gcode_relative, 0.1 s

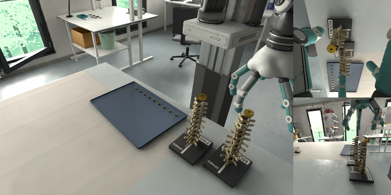R 508 552 319, 1 0 -100, 69 -72 0, 114, tips 0 -65 147, 113 -37 129, 38 53 147, -38 53 147, -113 -36 129. Base. Camera 974 721 626, -45 -68 -59, -83 56 -2

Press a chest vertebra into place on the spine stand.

G91 G1 X-9.1 Y3.9 Z1.8 A-0.1 B0.2 C-1.0 S114.8
